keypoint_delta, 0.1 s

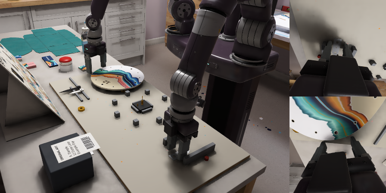R -217 526 1132, -1 100 0, -62 -1 -78, 80. L 111 529 576, -1 100 -1, -56 0 83, 39. Base. Camera 562, 1 51 86, 100 -3 0

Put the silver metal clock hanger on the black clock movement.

L500506500500500500500500500 B500500500
